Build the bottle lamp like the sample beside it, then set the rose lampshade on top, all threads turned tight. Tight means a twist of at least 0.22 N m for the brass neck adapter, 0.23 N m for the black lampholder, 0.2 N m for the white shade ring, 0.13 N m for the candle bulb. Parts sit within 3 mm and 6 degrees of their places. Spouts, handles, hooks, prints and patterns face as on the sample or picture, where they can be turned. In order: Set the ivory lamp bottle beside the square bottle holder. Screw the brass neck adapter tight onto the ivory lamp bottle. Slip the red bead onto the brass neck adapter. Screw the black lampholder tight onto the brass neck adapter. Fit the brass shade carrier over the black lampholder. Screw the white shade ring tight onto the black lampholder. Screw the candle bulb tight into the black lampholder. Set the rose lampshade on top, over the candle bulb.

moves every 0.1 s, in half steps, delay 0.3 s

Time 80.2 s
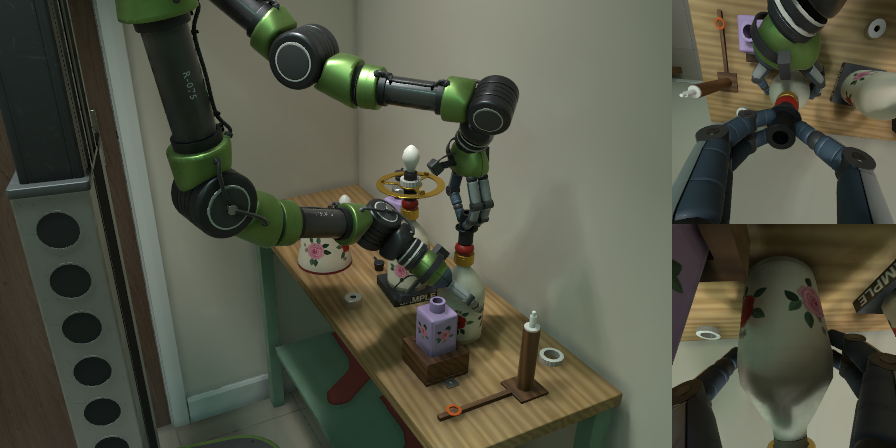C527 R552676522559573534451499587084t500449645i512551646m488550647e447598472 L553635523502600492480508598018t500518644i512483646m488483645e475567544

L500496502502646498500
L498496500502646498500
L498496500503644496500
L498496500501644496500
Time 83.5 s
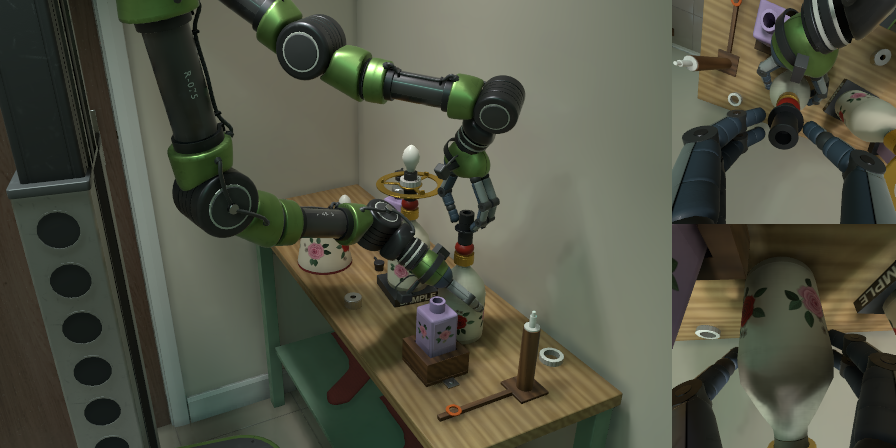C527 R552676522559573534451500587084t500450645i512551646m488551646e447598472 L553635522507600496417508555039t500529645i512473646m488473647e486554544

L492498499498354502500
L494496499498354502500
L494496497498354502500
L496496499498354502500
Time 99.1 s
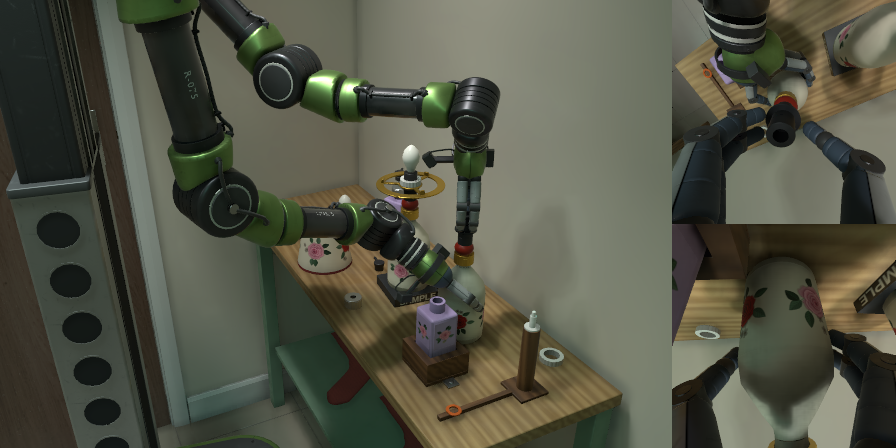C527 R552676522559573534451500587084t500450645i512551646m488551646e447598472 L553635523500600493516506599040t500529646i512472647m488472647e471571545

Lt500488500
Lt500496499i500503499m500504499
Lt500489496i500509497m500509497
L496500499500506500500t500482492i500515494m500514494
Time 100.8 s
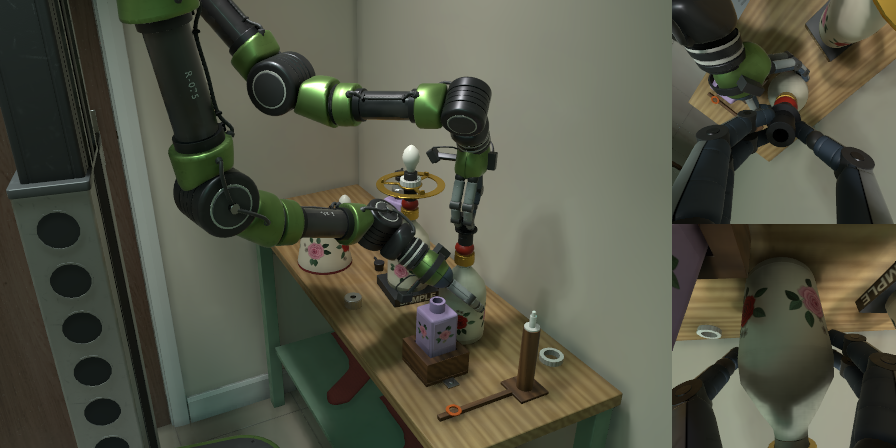C527 R552676522560573533452500587084t500450645i512551646m488551646e447598472 L553635523496600494555507583017t500517644i512482646m488484646e467576547

hold
hold
L496498501498504500500
hold
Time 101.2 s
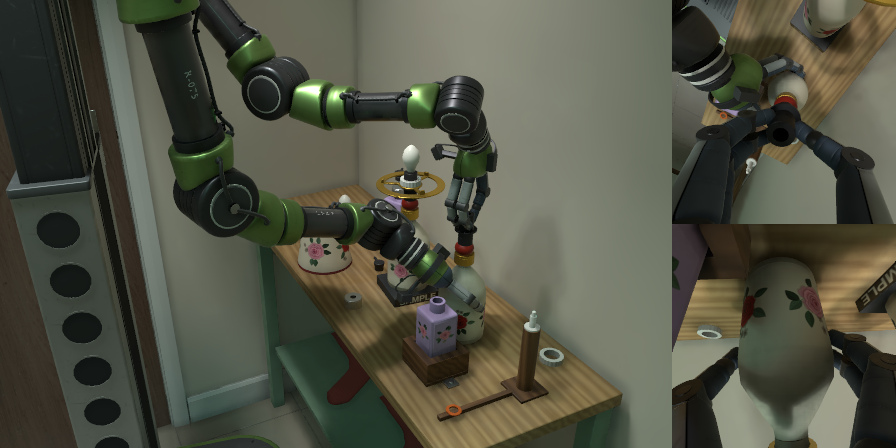C527 R552676521560573533452500588084t500450645i512551646m488551646e447598472 L553635523495600495567507574016t500517644i512482646m488485646e465577548

hold
hold
Lt500483493i500517493m500513495
Lt500494498i500506498m500504499
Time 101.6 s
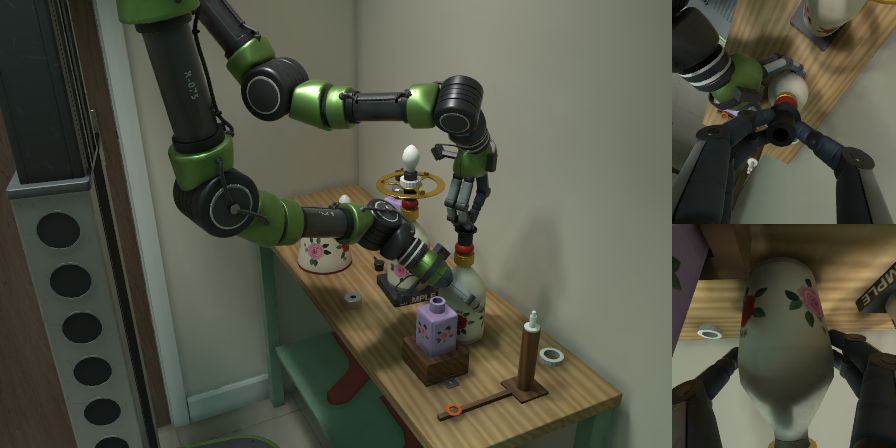C527 R552676521560573533452500588084t500450645i512551646m488551646e447598472 L553635523495600495567507573016t500517644i512482646m488485646e465578548

Lt500501500i500499500m500499500
L496496501t500502500i500498500m500498500
L496476501t500503500i500498500m500497500
L495454505t500504500i500497500m500496500
L493436517500498498500t500514501i500488500m500485500
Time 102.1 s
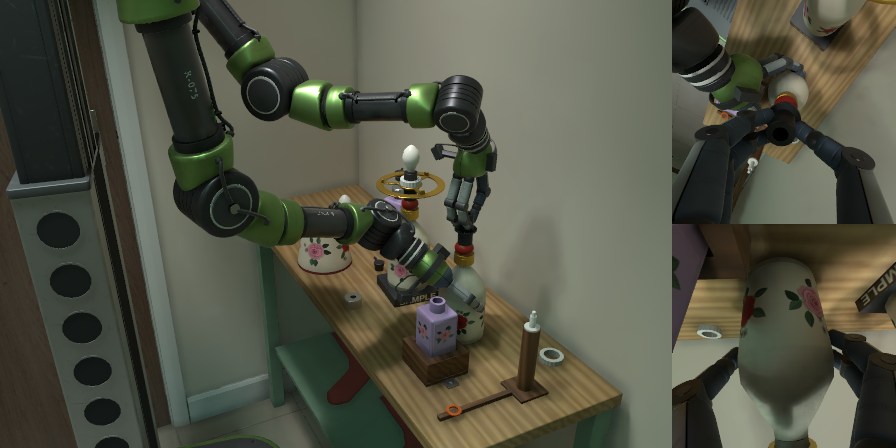C527 R552676522560573533452500587084t500450645i512551646m488551646e447598472 L553635523495600495568507573019t500518644i512480647m488484646e465578548

L484432536500494498500t500524501i500480500m500477500
L471438568500492498500t500528501i500475500m500473500
L457446596500490498500t500528500i500472499m500472500
L443456619500488498500t500522500i500476499m500476500
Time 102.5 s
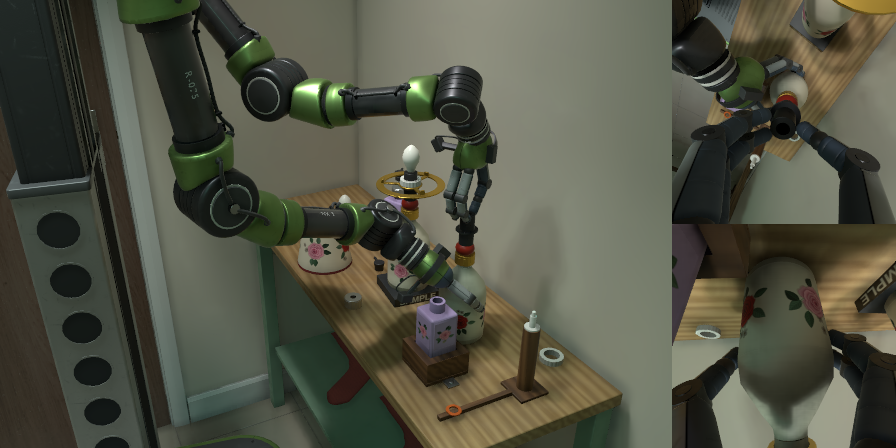C527 R552676522559573534451500587084t500450645i512551646m488551646e447598472 L553628524495600495568507573036t500527645i512474647m488475646e464579549

L432464627500486498500
L421472627500484498500
L412480624500482498500i500497500
L403490618500478498500
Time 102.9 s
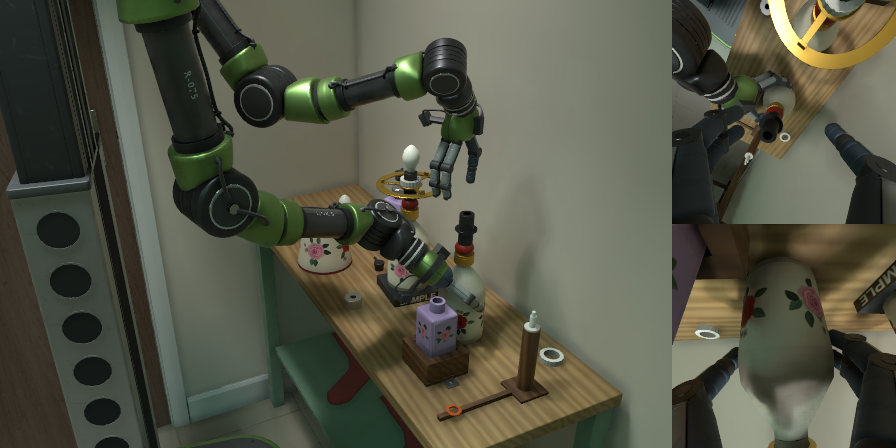C527 R552676522559573534451500587084t500450645i512551646m488551646e447598472 L547620539497600494564506577099t500559646i512443647m488443647e457585557

L397496613500476498500
L394506609500474500500
L392514607500474500500
L394524605502472500500
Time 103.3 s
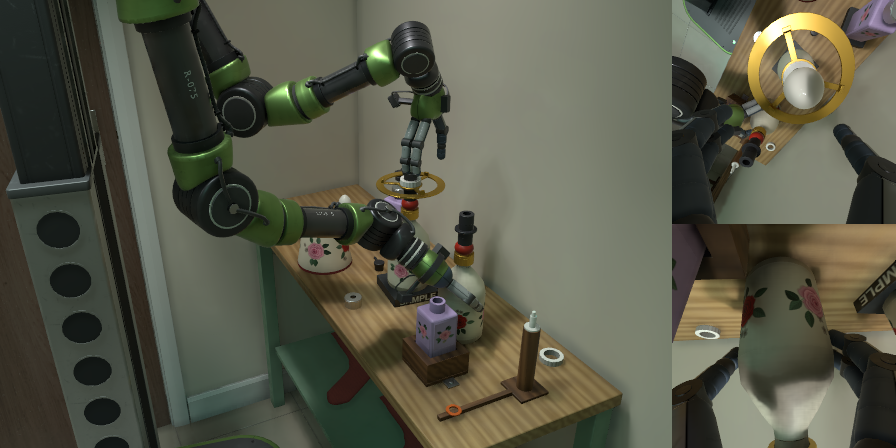C527 R552676522559573534451500587084t500450645i512551646m488551646e447598472 L534617558499600494555506583107t500563646i512438646m488439647e444593565

L396532605502470500500
L402540606502468502500
L406548609502468502500
L410554609502468502500
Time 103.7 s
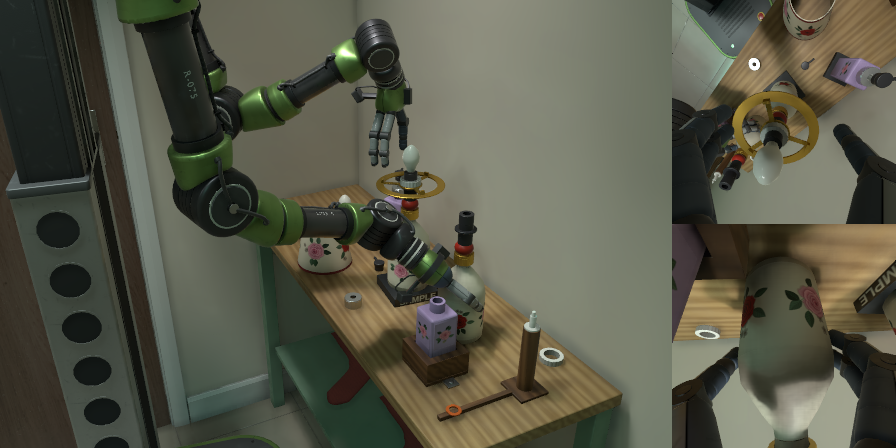C527 R552676522559573534451500587084t500450645i512551646m488551646e447598472 L518620576501600493543506590107t500563646i512438647m488438647e428597571

L412558610502466502500
L416562608502466502500
L419566607502466502500
L420570607502466502500
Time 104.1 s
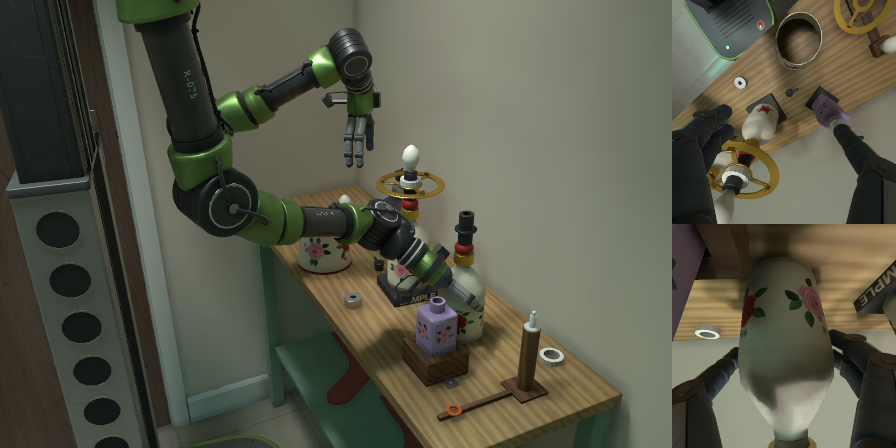C527 R552676522559573534451500587084t500450645i512551646m488551646e447598472 L504627593501600494526506596107t500563646i512438647m488438647e415599573

L422574607502466502500
L427578606504464501500
L427586602504462503500
L431594594504462503500
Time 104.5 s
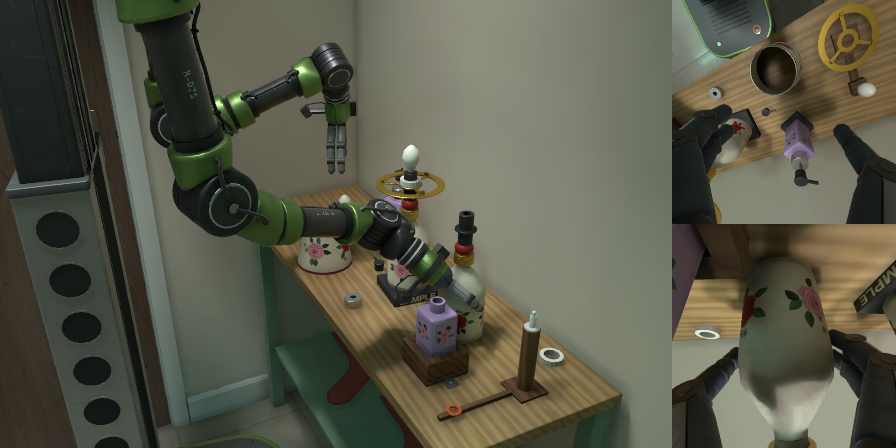C527 R552676522559573534451500587084t500450645i512551646m488551646e447598472 L491638611501600494508506600107t500563646i512438647m488438647e408599571

L434602587504462503500
L438610571506462503500
L444616558506462503500
L455612542506466503500
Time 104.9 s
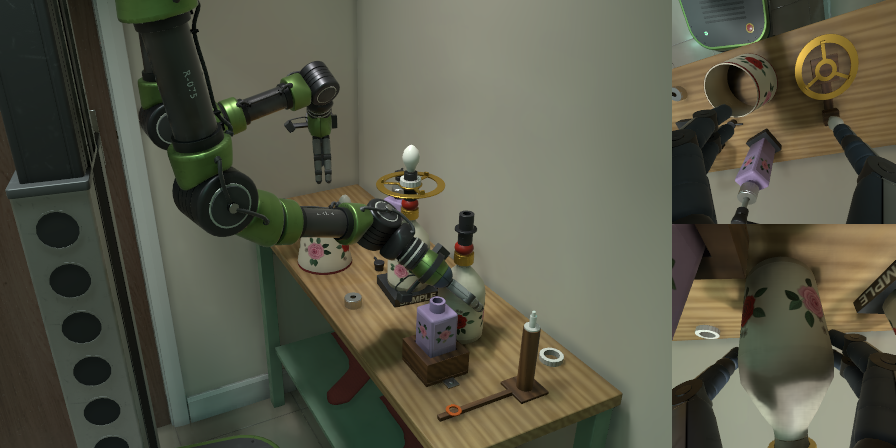C527 R552676522559573533451500587084t500450645i512551646m488551646e447598472 L479654629501600495485505599107t500563646i512438647m488438647e407599570

L465604527504470501500
L475586514504478501500
L485566506502484500500
L492540501502492500500
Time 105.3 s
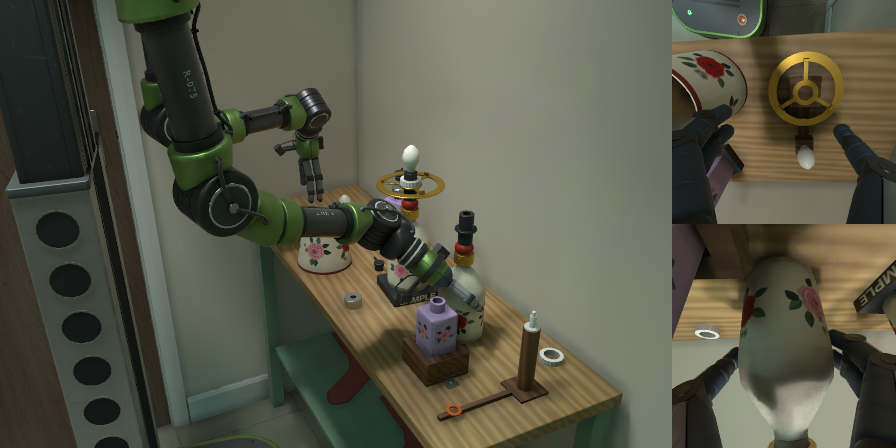C527 R552676522559573533451500587084t500450645i512551646m488551646e447598472 L472672637500600497466503594107t500563646i512438647m488438647e409599572

hold
hold
hold
hold
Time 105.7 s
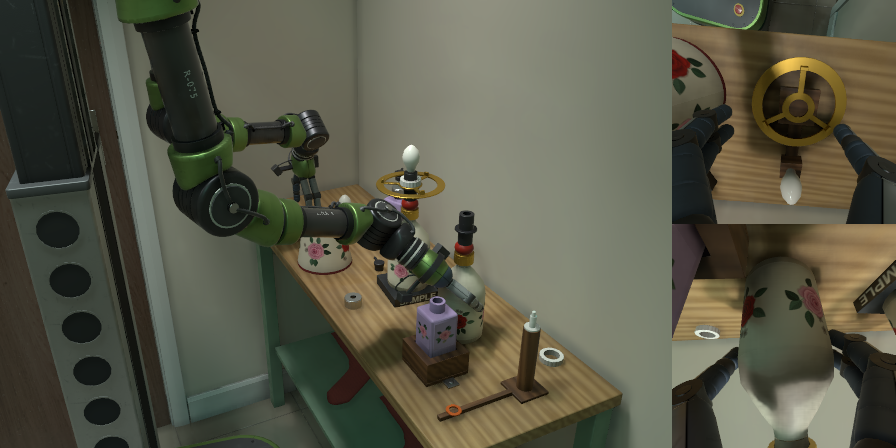C527 R552676522559573533451500587084t500450645i512551646m488551646e447598472 L470680638500600498460502592107t500563646i512438647m488438647e411599573

hold
hold
L498500498
L501500496
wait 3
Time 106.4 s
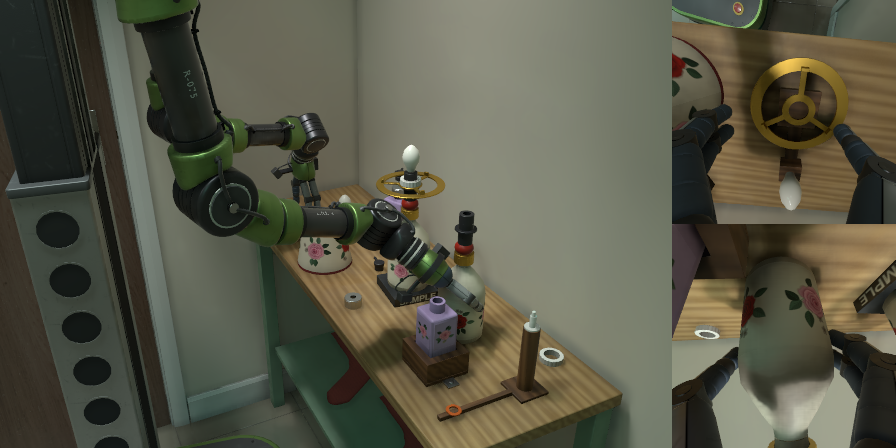C527 R552676522559573533451500587084t500450645i512551646m488551646e447598472 L470681638500600498460502592107t500563646i512438647m488438647e411599573

L498518500
L498538502
L498556502
L498562502
L498556500
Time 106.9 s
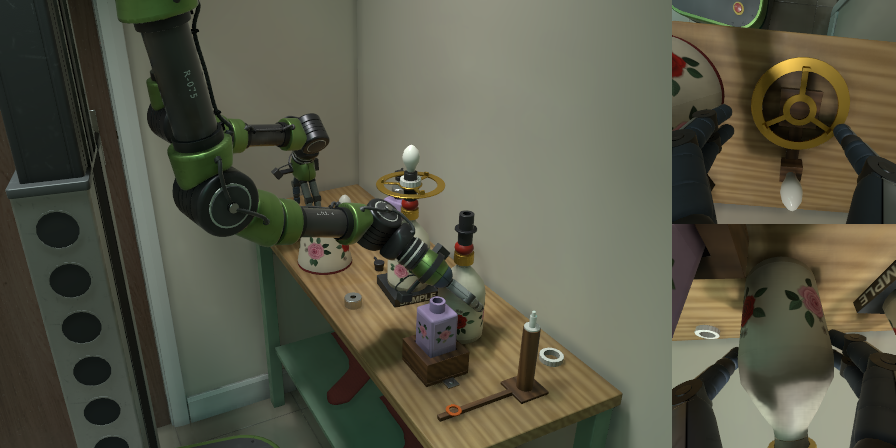C527 R552676522559573533451500587084t500450645i512551646m488551646e447598472 L470682638500600498460502592107t500563646i512438647m488438647e412599573

L496546497
L498528498
hold
hold
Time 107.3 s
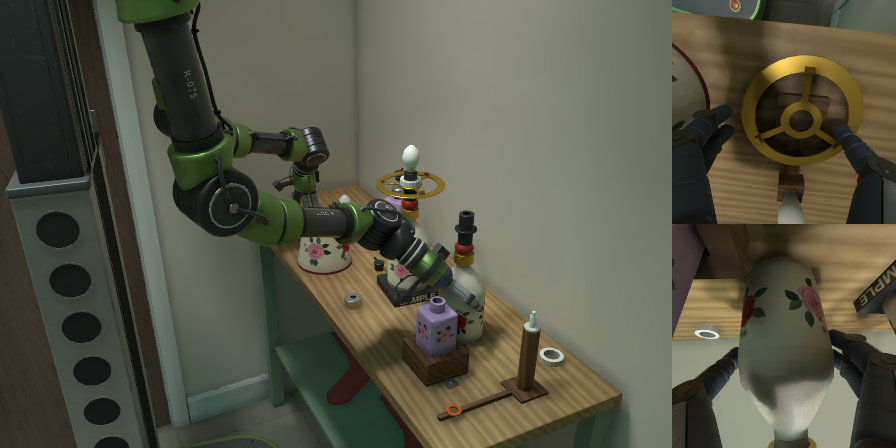C527 R552676522559573533451500587084t500450645i512551646m488551646e447598472 L470692638500600498460502592107t500563646i512438647m488438647e415599576

hold
hold
L498498502t500492500i500509500m500508500
L495498505t500488500i500512500m500512500
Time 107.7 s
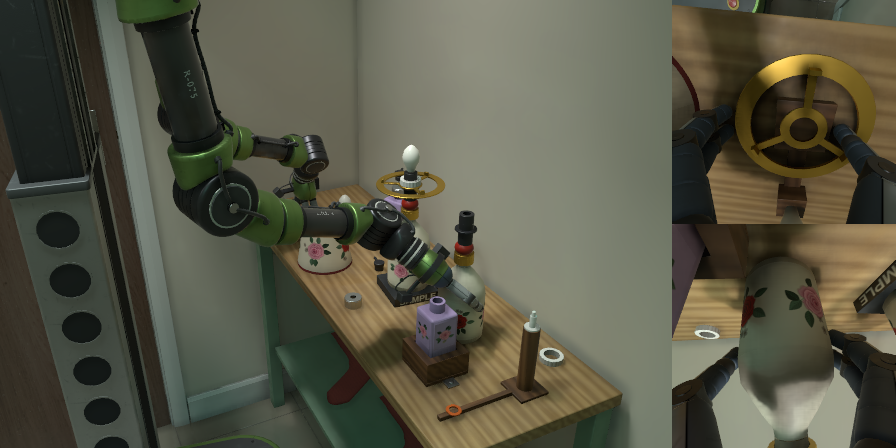C527 R552676522559573533451500587084t500450645i512551646m488551646e447598472 L470694638500600498460502592107t500563646i512438647m488438647e416599576

L495498507t500494500i500501500m500501500
L495498507t500497500i500502500m500502500
L495498507t500495501i500504501m500503501
L495498507t500491501i500509501m500509501
hold
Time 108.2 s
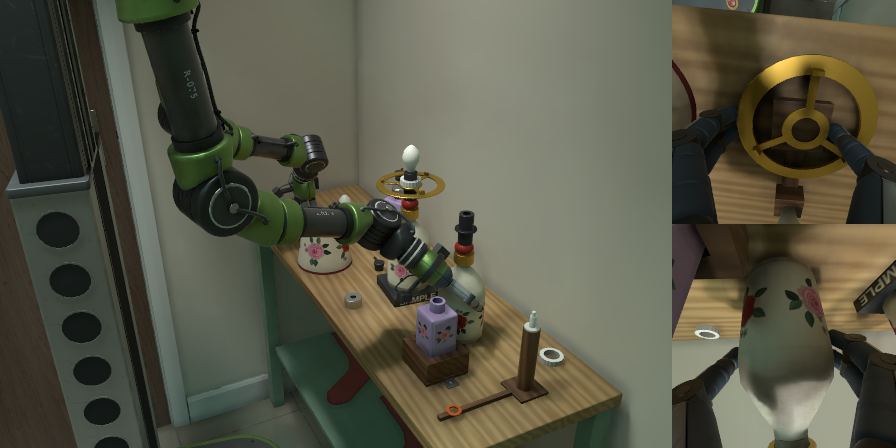C527 R552676522559573533451500587084t500450645i512551646m488551646e447598472 L470694639501600498460502592094t500555646i512444647m488444647e416599577

Lt500492500
Li500507500m500507500
L498498500
hold
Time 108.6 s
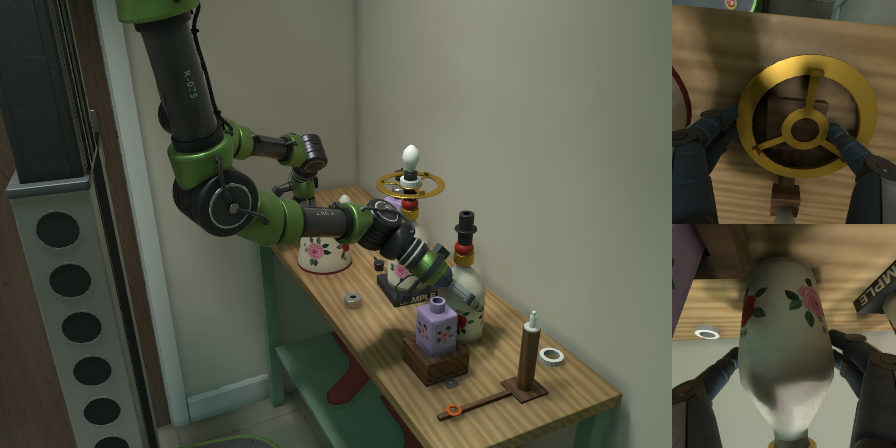C527 R552676522559573533451500587084t500450645i512551646m488551646e447598472 L469695640501600498460502592090t500554646i512447647m488446647e416599577

hold
L498470498500498498500
L501444494501492496500
L504418486500480488500
L508406477499468482500
L511402469498460475500
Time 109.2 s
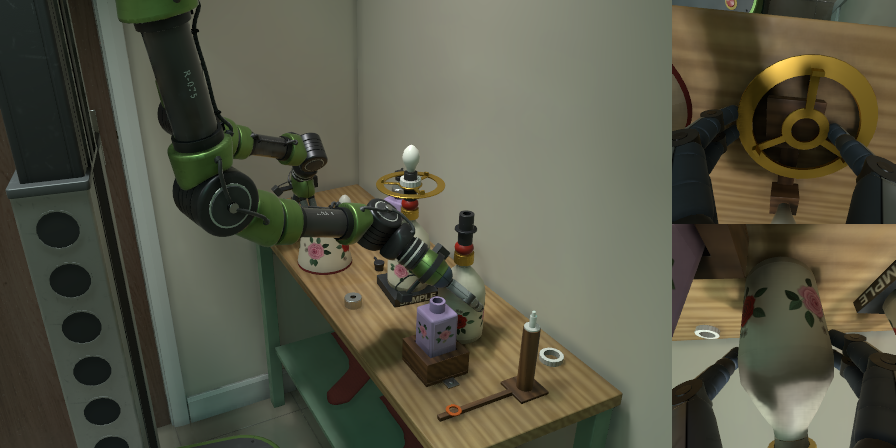C527 R552676522559573533451500587084t500450645i512551646m488551646e447598472 L469691641501600498459502591090t500554646i512447647m488446647e415599576

L513404466496456473500
L516410460494456473500
L517414456492456472500
L518416452491458470500
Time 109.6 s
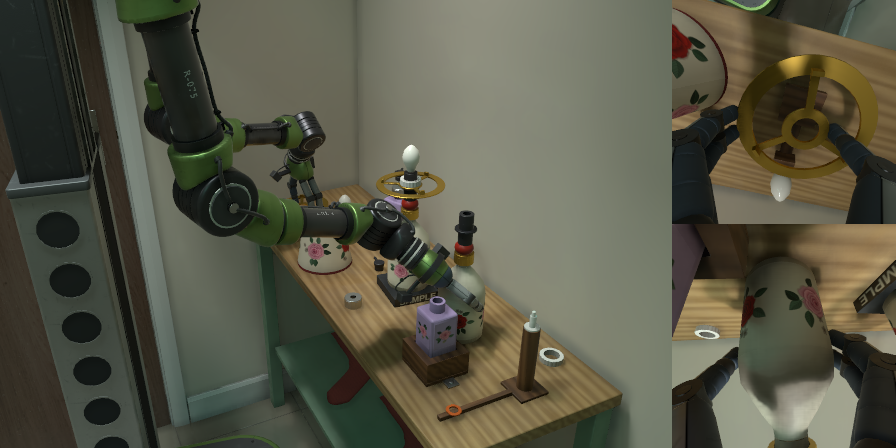C527 R552676522559573533451500587084t500450645i512551646m488551646e447598472 L471677637513599499443509582090t500554646i512447647m488447647e408599571

L518420448489458470500
L519422442486458472500
L522424437486458472500
L523426431484458471500
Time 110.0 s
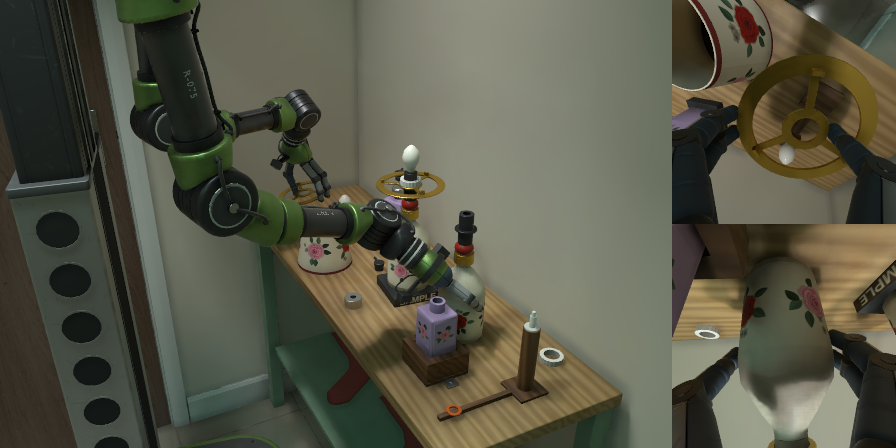C527 R552676522559573533451500587084t500450645i512551646m488551646e447598472 L475664630529596499428522565090t500554646i512447647m488447647e403598566

L524428427482460471500
L525432421480460473500
L525432415478460472500
L528434409476460474500
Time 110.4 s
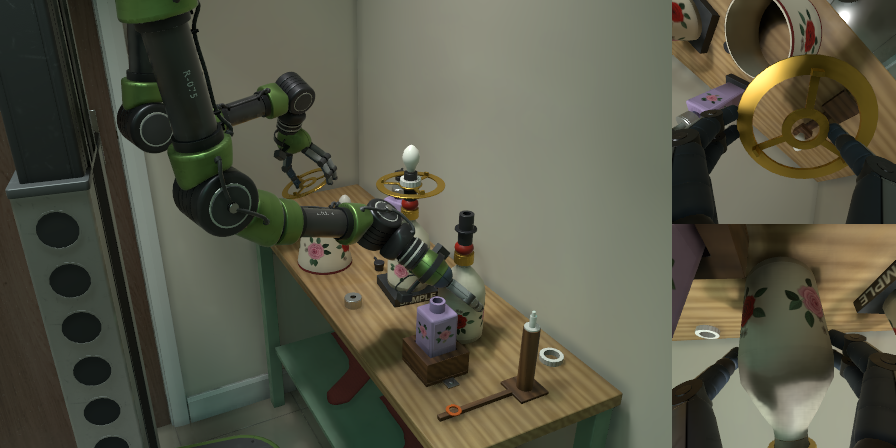C527 R552676522559573533451500587084t500450645i512551646m488551646e447598472 L479652620543590500419539545090t500554646i512447647m488447647e397597563

L531434406474460474500
L534434402471462475500
L534432398471462477500
L537432394469462479500
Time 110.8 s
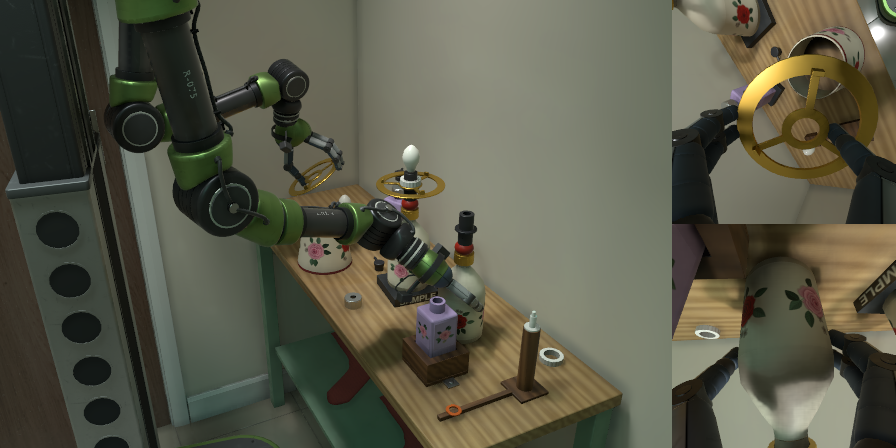C527 R552676522559573533451500587084t500450645i512551646m488551646e447598472 L484640604557582501419556518090t500554646i512447647m488447647e391596562

L541430391469464481500
L546430388466464483500
L548430386464464484500
L552430385463464488500
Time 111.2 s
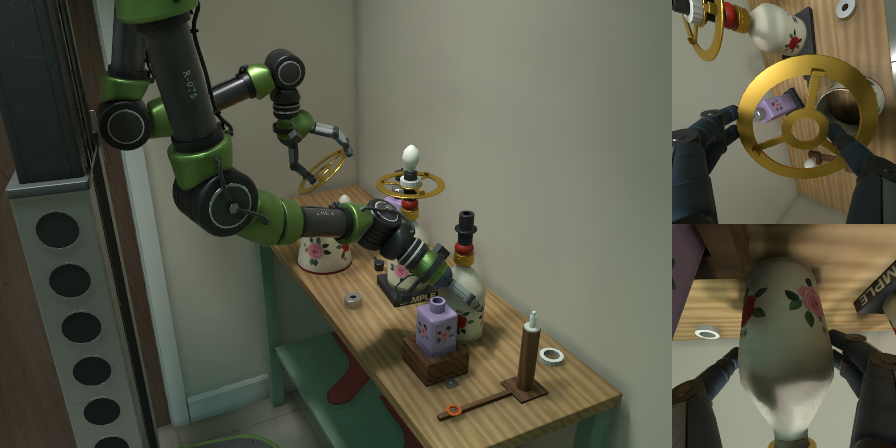C527 R552676522559573533451500587084t500450645i512551646m488551646e447598472 L491629588566575502425566492090t500554646i512447647m488447647e386595565

L556430385461464490500
L563432384460464494500
L569434385460464498500
L575440386461464504500
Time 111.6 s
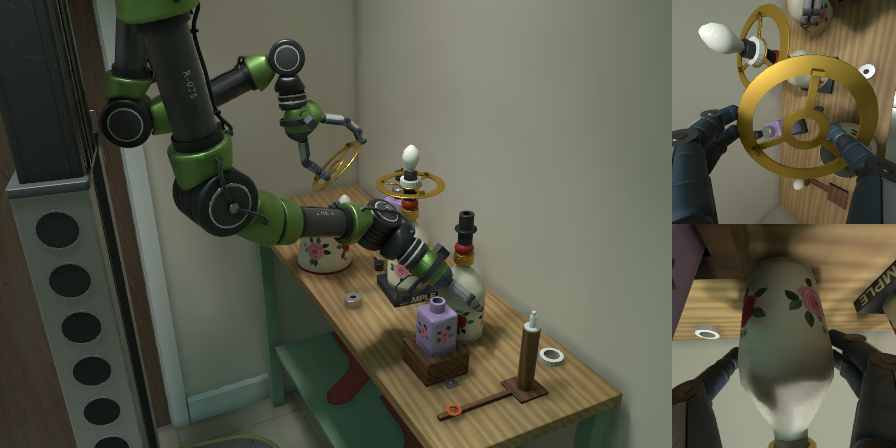C527 R552676522559573533451500587084t500450645i512551646m488551646e447598472 L499618570570571501434566464090t500554646i512447647m488447647e389597571

L582446389462464508500
L587454396463466514500
L592464403467466519500
L597476412470468526500
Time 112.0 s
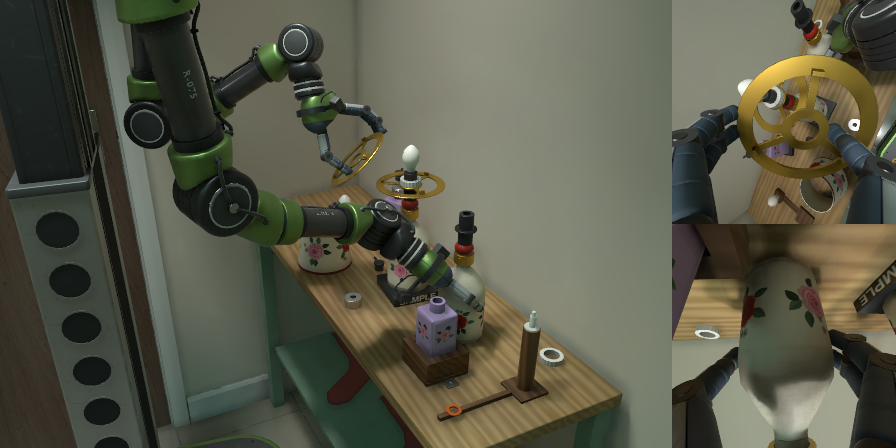C527 R552676522559573533451500587084t500450645i512551646m488551646e447598472 L509610555569573501441556442090t500554646i512447647m488447647e404599573

L600486420473468532500
L600498433478472537500
L598508442481474542500
L592518454487478545500
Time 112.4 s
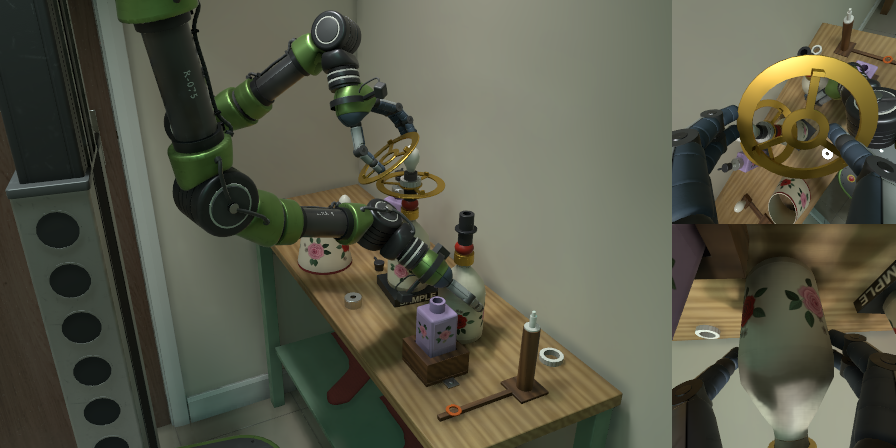C527 R552676522559573533451500587084t500450645i512551646m488551646e447598472 L524606540559581500448538424090t500554646i512447647m488447647e427597569

L589524461491480547500
L586532469494484550500
L583540475498486550500
L576550482500486549500
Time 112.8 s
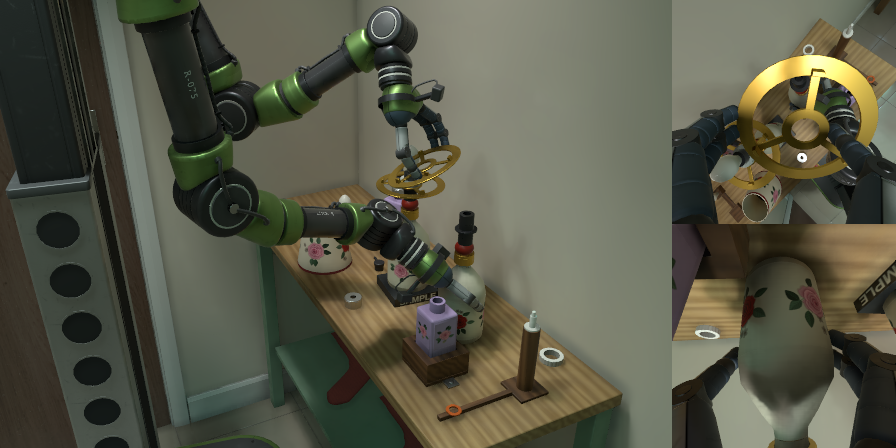C527 R552676522559573533451500587084t500450645i512551646m488551646e447598472 L540610531534594500452517414090t500554646i512447647m488447647e449590564

L567556486501488545500
L548556491501488535500
L529550496501490522500
L512536500
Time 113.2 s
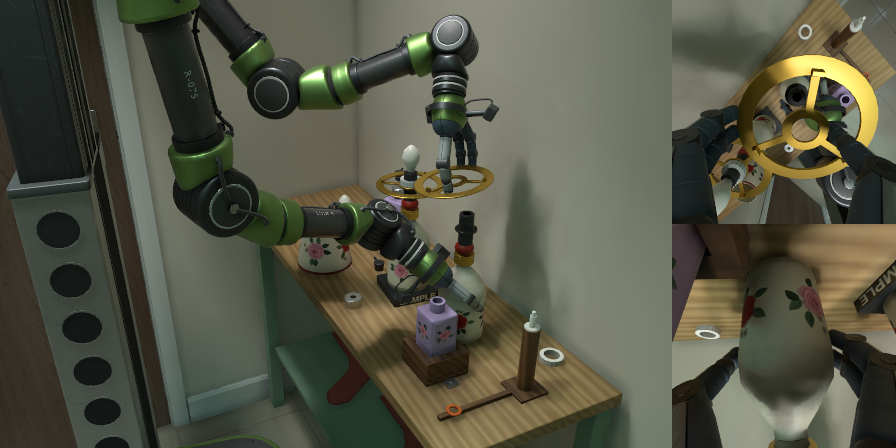C527 R552676522559573533451500587084t500450645i512551646m488551646e447598472 L551617528511599501455506411090t500554646i512447647m488447647e469577560

L502518500499496504500
hold
hold
hold
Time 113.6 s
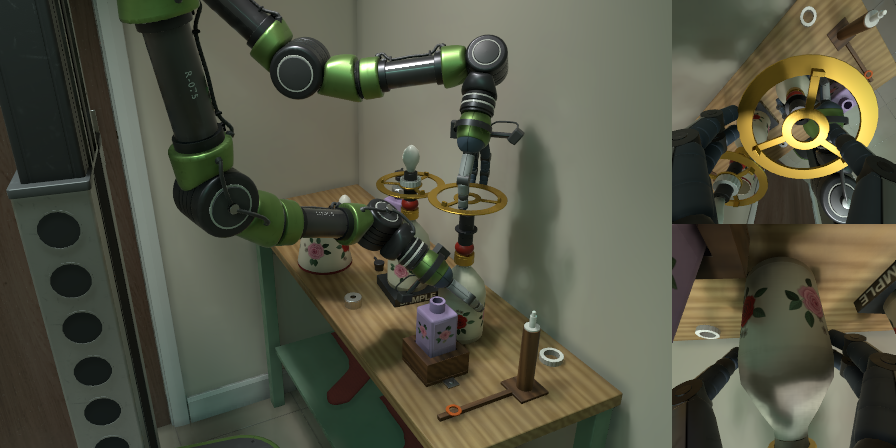C527 R552676522559573534451500587084t500450645i512551646m488551646e447598472 L555624527501600502459502409090t500554646i512447647m488447647e477570559

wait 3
L498498502
hold
hold
L498508502500498500500
L498518502
L498528502500496500500
L498530502
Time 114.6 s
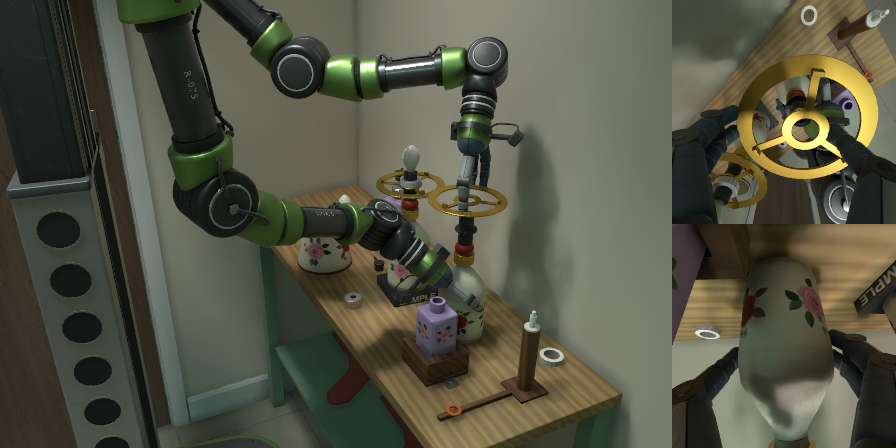C527 R552676522559573534451500587084t500450645i512551646m488551646e447598472 L555624528501600502459502409090t500554646i512447647m488447647e477570559

L498530502
L498526502
L498518502
hold
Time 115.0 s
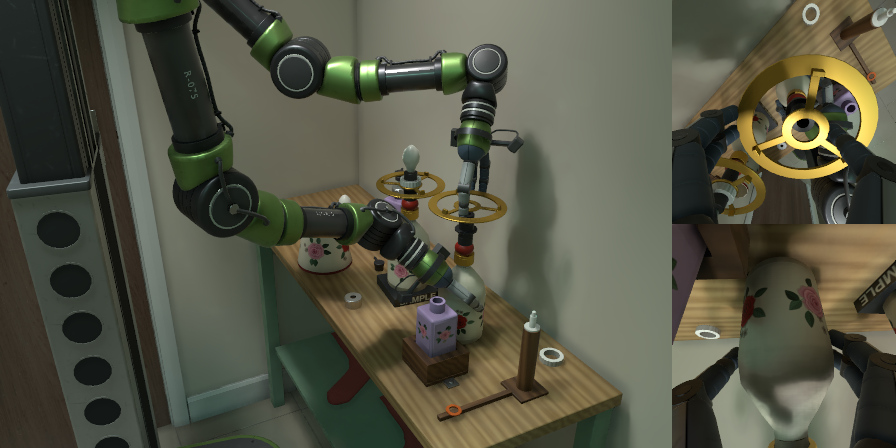C527 R552676522559573534451500587084t500450645i512551646m488551646e447598472 L555628528501600502461502408090t500554646i512447647m488447647e477570559

hold
hold
hold
L496508499
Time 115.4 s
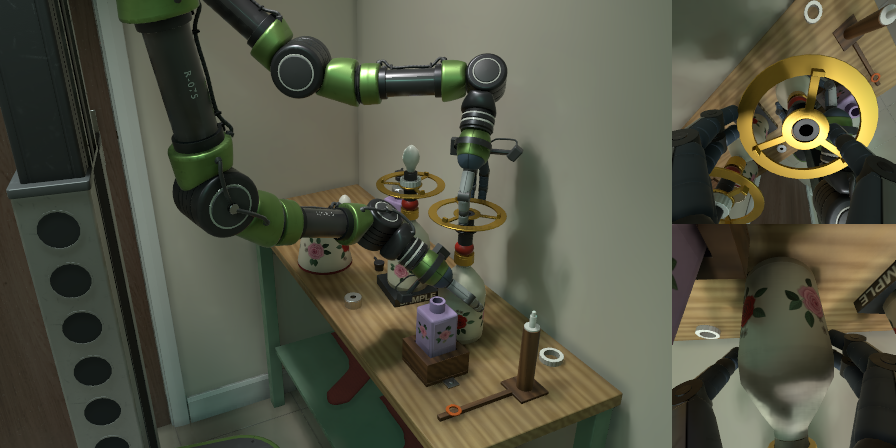C527 R552676522559573534451500587084t500450645i512551646m488551646e447598472 L555632528501600502461502408090t500554646i512447647m488447647e477570559

L496516499
L496526499
L498528500
L498526500
L498522500
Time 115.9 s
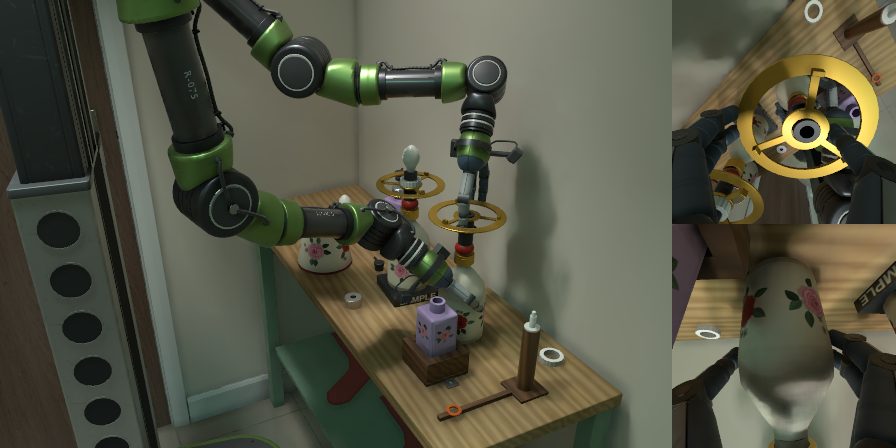C527 R552676522559573533451500587084t500450645i512551646m488551646e447598472 L555633528501600502461502408090t500554646i512447647m488447647e477570559

L498514500500500498500
hold
hold
hold
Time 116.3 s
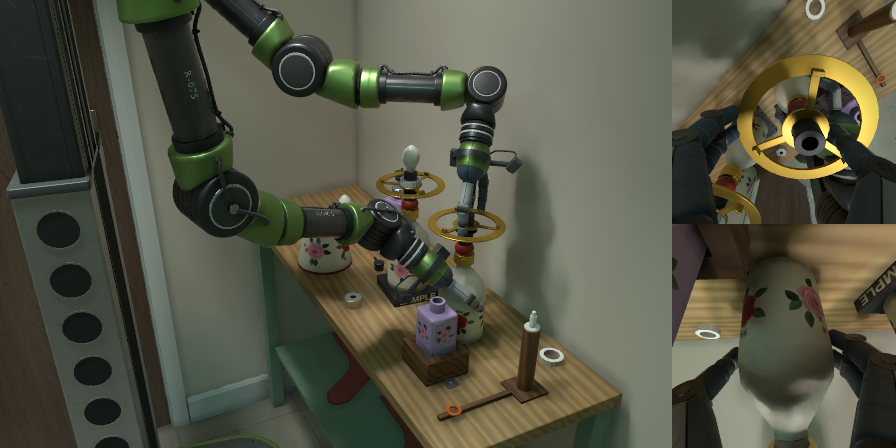C527 R552676522559573534451500587084t500450645i512551646m488551646e447598472 L555638528501600502461502408090t500554645i512447647m488447647e477570559

Rt500523499i500481499m500482499 Lt500493500i500505500m500505500
Rt500508500i500494500m500494500 Lt500498500i500502500m500502500
Rt500499500i500501500m500501500 Lt500501500i500499500m500499500
R496494499t500498500i500502500m500502500 L496496499t500502500i500498500m500498500
R487484494t500497500i500503500m500503500 L496482499t500503500i500497500m500497500
R480474489t500496500i500503500m500503500 L496468501t500504500i500496500m500496500
R480476489t500489500i500509500m500510500 L496466501t500505500i500496500m500496500
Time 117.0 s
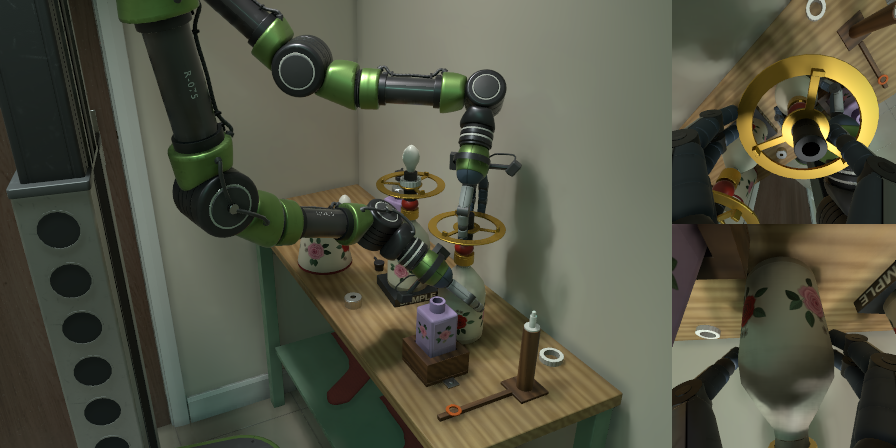C527 R552676522559573534451500587088t500449645i512553646m488553646e447598472 L555638528501600502461502408093t500555645i512446647m488445647e477570559

R485484494i500507500m500508500
Rt500493500m500504500 Li500498500
Rt500498500i500501500
hold
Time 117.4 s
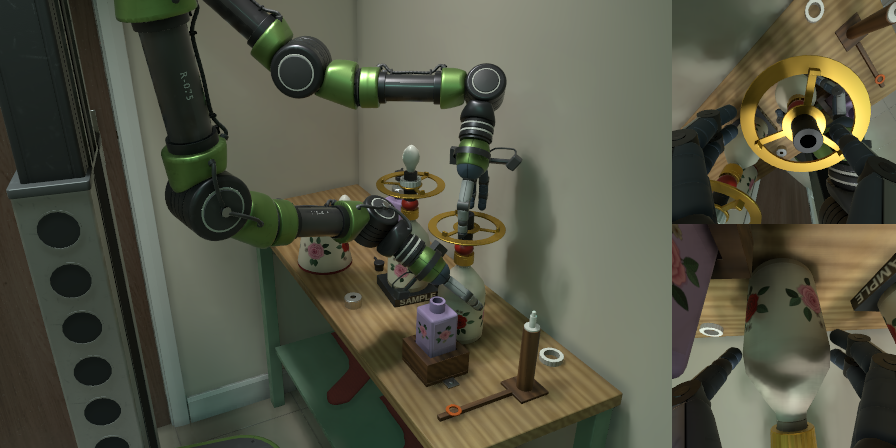C527 R550673520559573534451500587101t500441645i512559646m488560647e443599469 L555634528501600502461502408101t500560645i512442647m488441647e476571559

hold
R483482491 L498494500t500495500i500504500m500504500
R468462483 L498490500t500488500i500512500m500511500
R448440472 L496486499t500488500m500512500
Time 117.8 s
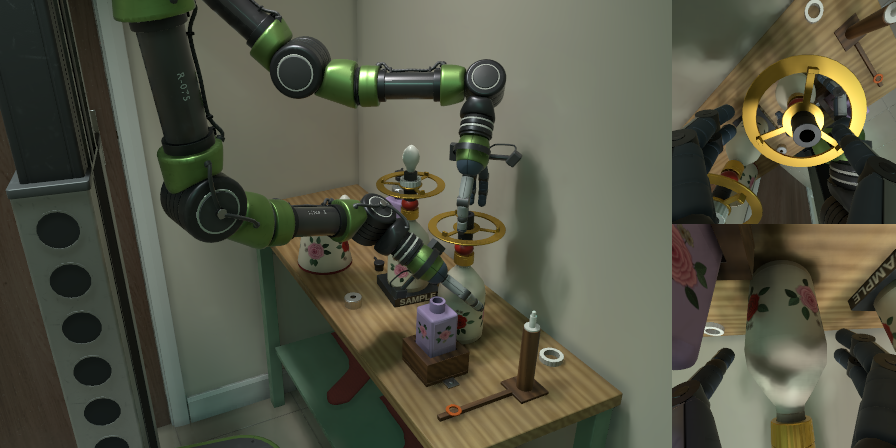C527 R549673520559573534451500587107t500437645i512561646m488561646e443599469 L555634528501600502461502408103t500561645i512441647m488441647e476570559

R434422467 L496484499t500488500i500512500m500512500
R418412467496500497500 L496484499t500488500i500512500m500512500
R407408471494498497500 L498484500t500488500i500512500m500512500
R407410475492498497500 L498484502t500498500i500501500m500501500
